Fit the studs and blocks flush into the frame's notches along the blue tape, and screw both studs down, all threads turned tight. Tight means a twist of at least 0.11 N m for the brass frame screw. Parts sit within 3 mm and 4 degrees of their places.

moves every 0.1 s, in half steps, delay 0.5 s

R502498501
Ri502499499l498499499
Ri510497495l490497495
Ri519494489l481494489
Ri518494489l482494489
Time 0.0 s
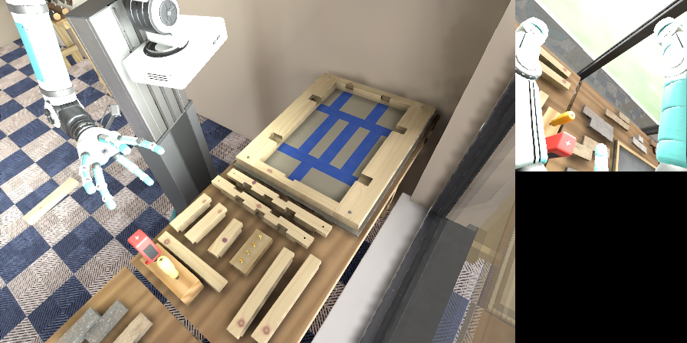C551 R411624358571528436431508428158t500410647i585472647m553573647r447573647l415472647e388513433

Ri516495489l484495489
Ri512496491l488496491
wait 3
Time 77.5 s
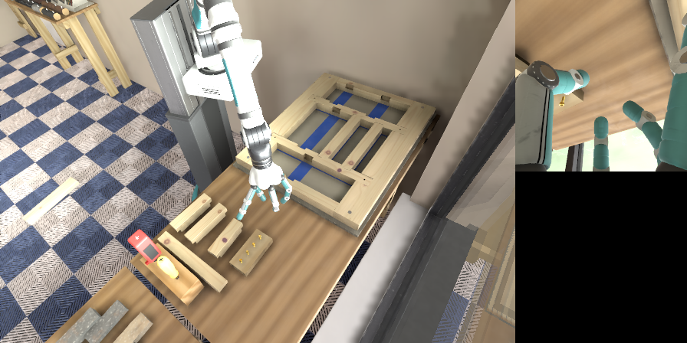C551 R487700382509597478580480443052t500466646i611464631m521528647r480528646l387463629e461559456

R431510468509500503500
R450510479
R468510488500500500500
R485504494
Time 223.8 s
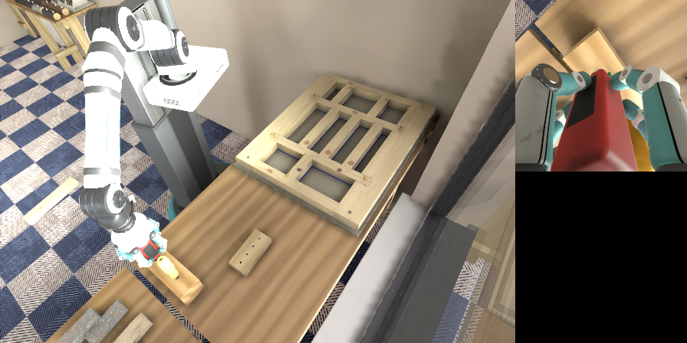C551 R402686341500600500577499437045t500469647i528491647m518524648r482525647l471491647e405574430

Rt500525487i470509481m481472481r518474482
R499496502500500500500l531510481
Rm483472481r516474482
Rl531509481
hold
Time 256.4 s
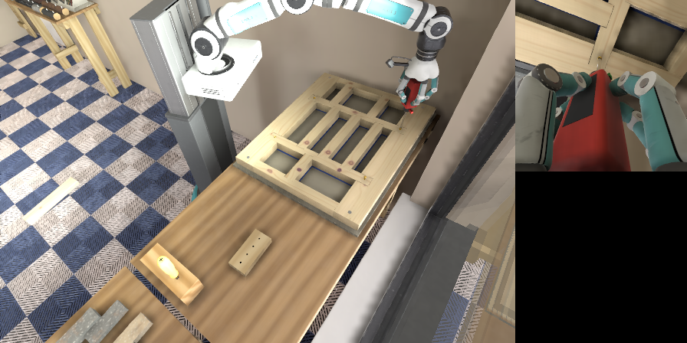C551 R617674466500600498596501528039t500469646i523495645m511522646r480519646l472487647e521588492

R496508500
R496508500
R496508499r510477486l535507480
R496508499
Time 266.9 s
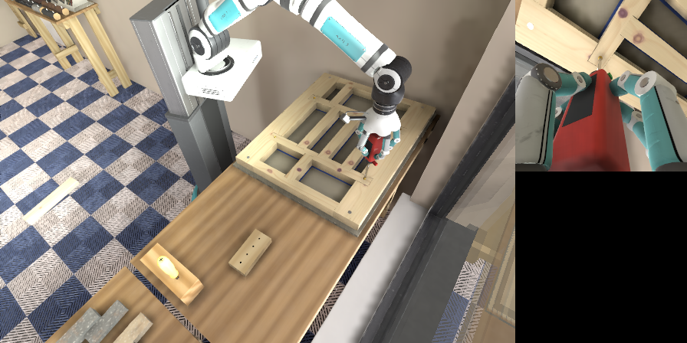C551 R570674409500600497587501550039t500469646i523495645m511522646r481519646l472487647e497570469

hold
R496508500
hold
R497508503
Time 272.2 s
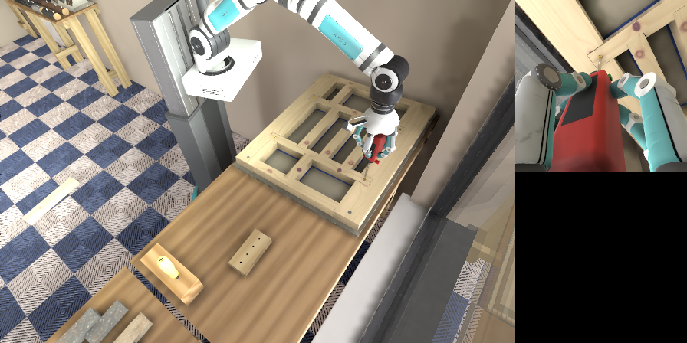C551 R570672409501600498561501579039t500469646i522497644m507523646r478518646l472485647e496568469

R400488459502528501500
R399490460502532501500
R399490460500532500500
R399490460499530502500
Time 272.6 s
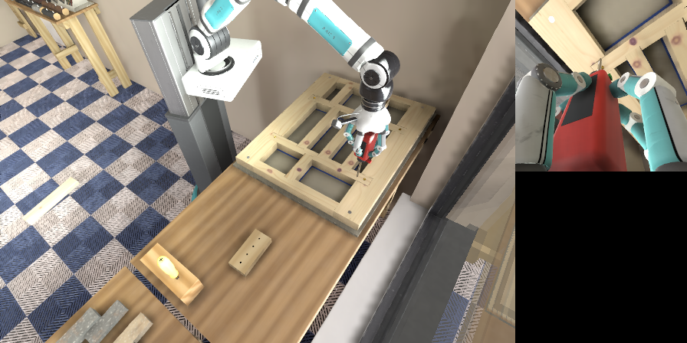C551 R559667405501600498565501576039t500469646i522496644m508523646r479518646l472485647e489563469

R399492460499530502500
R399494460499530502500
R401492461500530500500
R401492461500532500500m499479491r510477486l535510478
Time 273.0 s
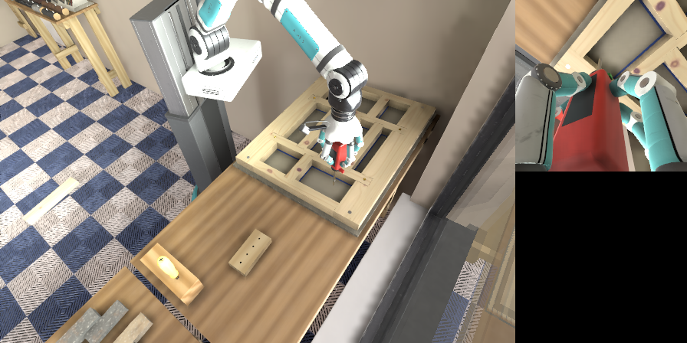C551 R538665396501600499578500562038t500469646i523495645m509522646r480519646l472486647e479557468

R399492460499532502500
R399494460499530502500
R401494461499530502500m499479491l534510479
R401494461500530500500
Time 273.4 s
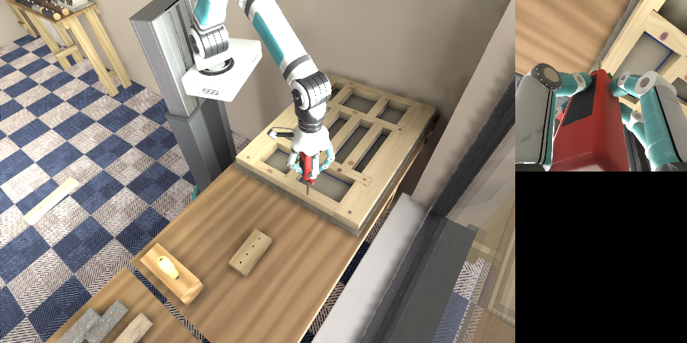C551 R519664389501600498589500545038t500469646i523495645m510522646r480519646l472487647e470554466

R399494460500532500500
R399496460499532502500
R401496461499530502500
R401494461499530502500
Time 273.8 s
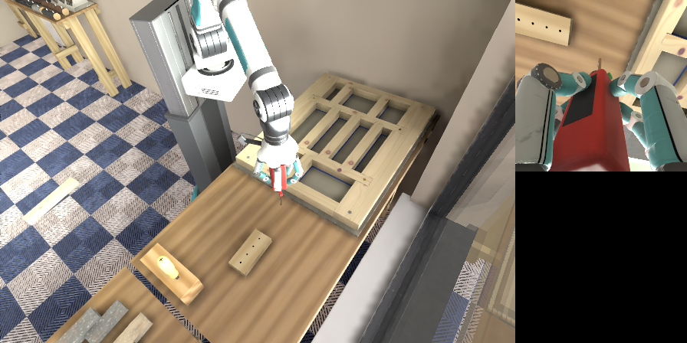C551 R497663380500600498597500523038t500469646i523495645m510522646r480519646l472487647e461553464

R399494462499530502500
R399496460497530501500i471498483m500479491r509477487
R401496461498532499500
R401496461500532500500
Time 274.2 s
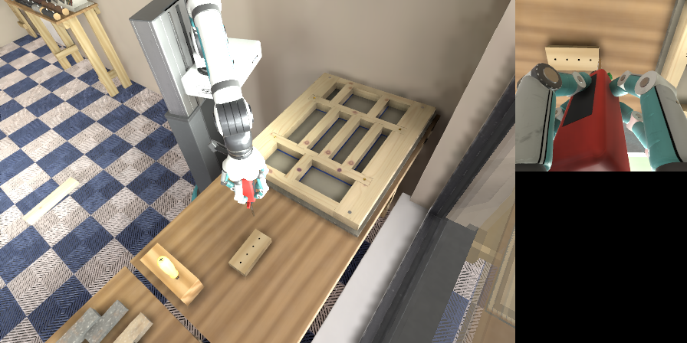C551 R476663371500600499600500500038t500469646i523495645m510522646r481519646l472487647e454555459

R401496461499530502500
R401498463499530502500
R401498463499530502500
R401502461499528502500
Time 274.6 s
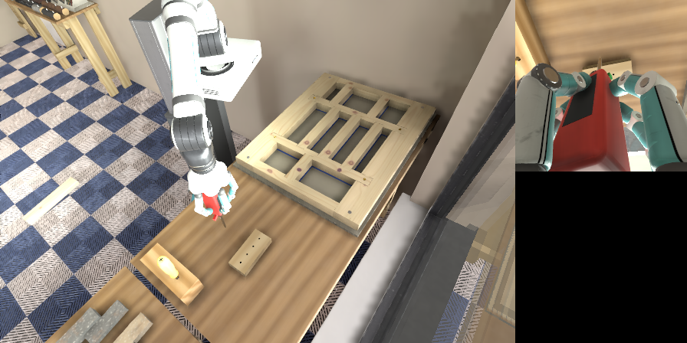C551 R452663361499600499597501475038t500469646i523495645m510522646r481519646l472487647e446558454

R405504463497522501500
R414506466497516501500
R429506473499510502500
R453510483
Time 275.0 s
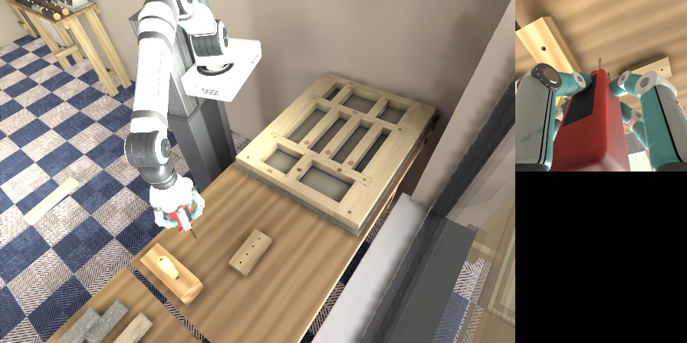C551 R430663352499600499588501453039t500469646i523495645m510522646r481519646l472487647e438564448

R478512492
R494508500l535509478
hold
hold
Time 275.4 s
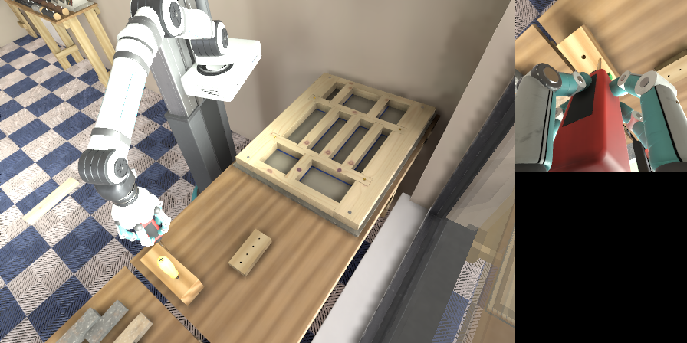C551 R410665343498600499579501439038t500469646i523495645m510522646r481519646l472487647e429574441

Rl534509479
hold
hold
hold
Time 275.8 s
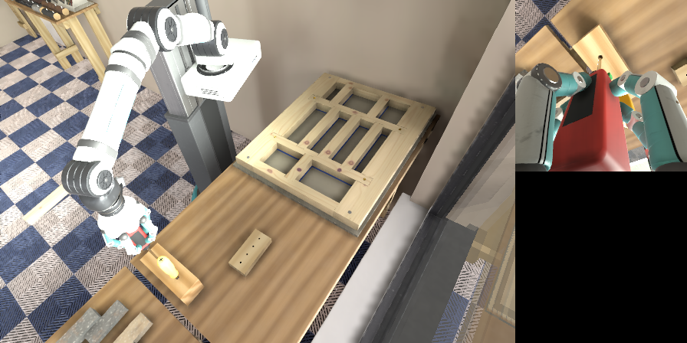C551 R403668341498600499578501437038t500469646i523495645m510522646r481519646l472487647e426579438

R503496503
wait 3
R499500502498502499500
R499504502
R499506502
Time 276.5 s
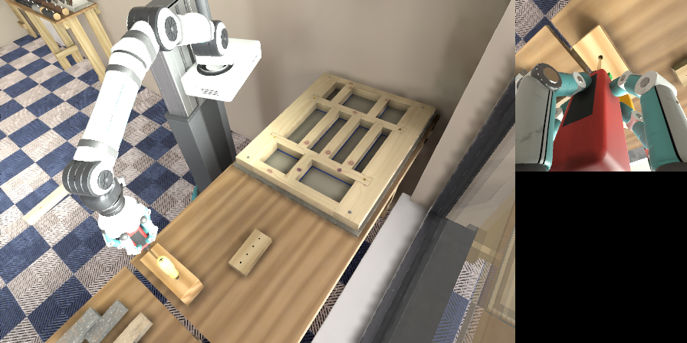C551 R403668341498600499578501437038t500469646i523495645m510522646r481519646l472487647e426579438

R501508503
R501510503
R501514503
R499524502
R499536502
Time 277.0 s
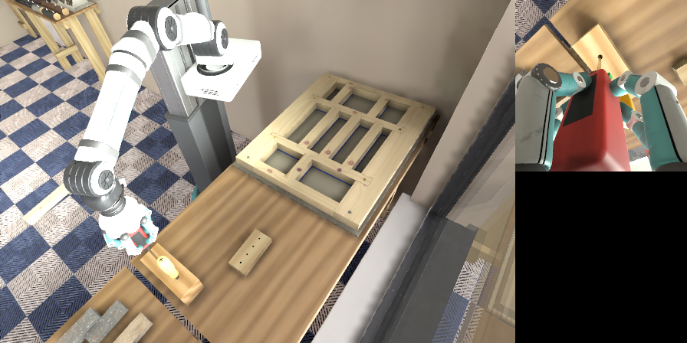C551 R403668341498600498577500437038t500469646i523495645m510522646r481519646l472487647e426579438

R501546503m500479491l535508479
R501550503
R501542503
R499526502
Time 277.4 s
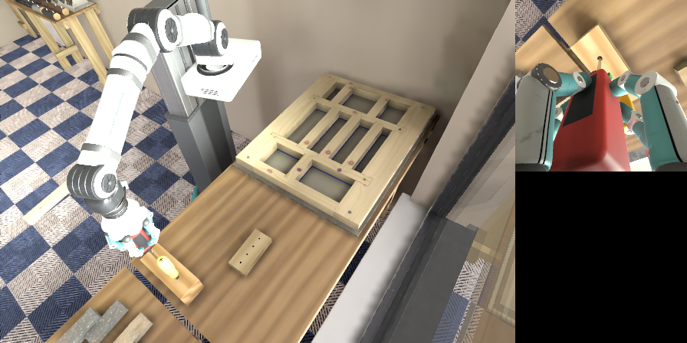C551 R403671341498600498577501437038t500469646i523495645m510522646r481519646l472487647e426580438

R501512503
hold
hold
hold
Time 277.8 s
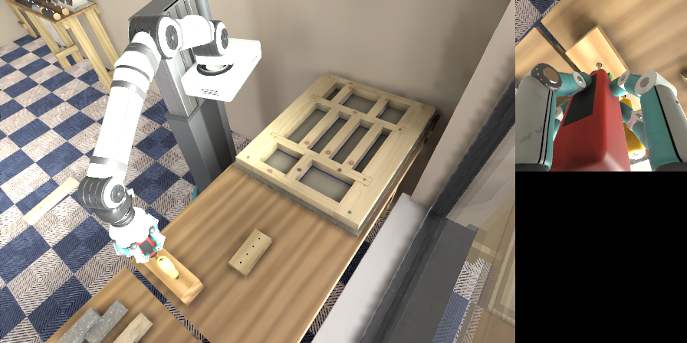C551 R403682341498600499577501437038t500469646i523495645m510522646r481519646l472487647e425584435

R499496502t500516493i485502493m498491496r505489494l519504491
Rt500501500i499500500m500499500r500499500l501500500
Rt500499500i500499500m501500500r499500500l499500500
Ri500499500m501500500r499500500
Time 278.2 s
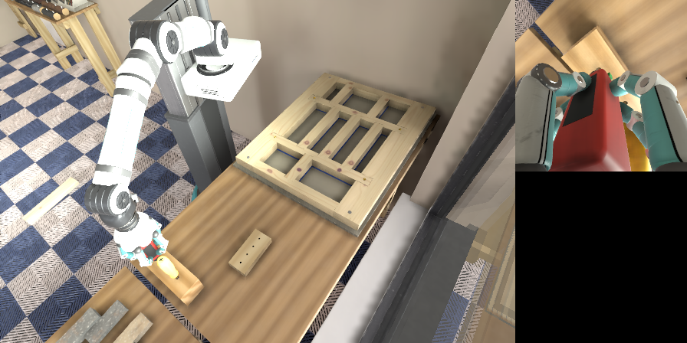C551 R403686341498600498577501437038t500469646i523495645m510522646r481519646l472487647e425586435

Rt500500499i500499499l500500499
Rt500500499i500500499m501500499r499500499
Rt500496499i504498499m504504499r497504499l497499499
Rt500493500i511494501m510509500r495510500l494500500
Rm510508501r497509501l494501500
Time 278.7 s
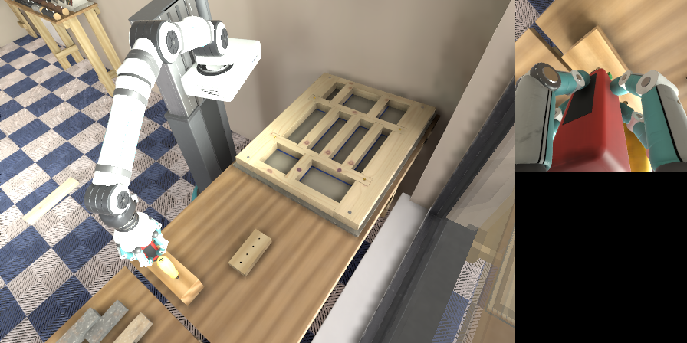C551 R403686341498600498577501437042t500467647i525495646m511523647r480521647l470486647e425586435

Rt500498500m507504501r500506501l496502500
Rt500501500i503498501m504501500
Rt500502500l500501500
Rm501500500
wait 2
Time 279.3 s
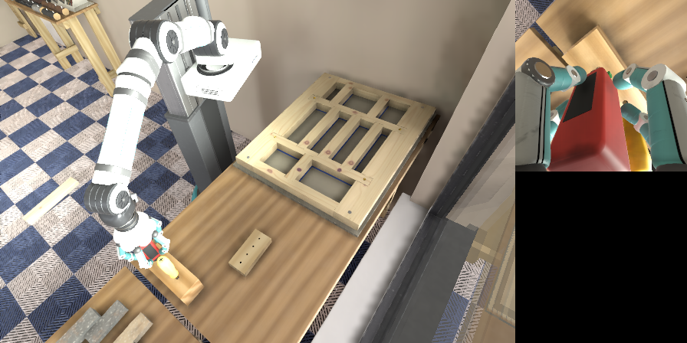C551 R403686341498600498577500437058t500460646i533490646m518530646r476528646l465486647e425586435

R501486503
R501470503
R501450503
R501438503
R499422502
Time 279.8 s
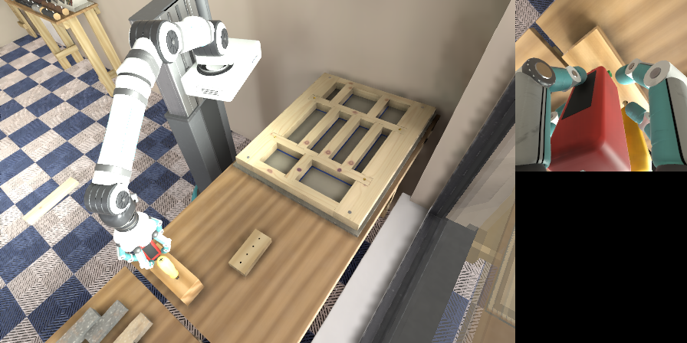C551 R403686341498600498577501437060t500462646i536488647m522531646r477530647l464488647e425586435

R500412504498500499500
R501408509489500500500
R503414516480498503500
R505428526470500506500
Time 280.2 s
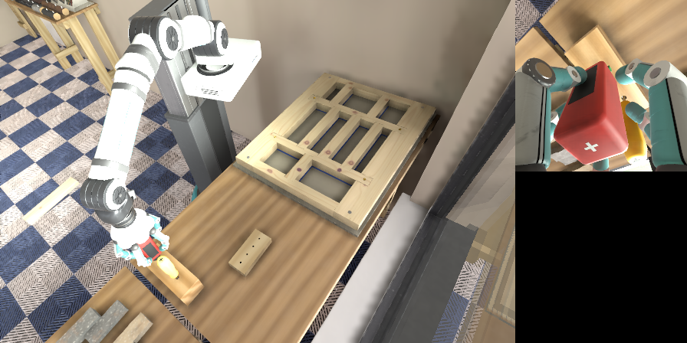C551 R403682341498600498577500437060t500462646i536488647m522531647r477530647l464488647e425583436

R508444535465500508500
R510456547463500508500
R512464554463500508500
R513474558463500508500
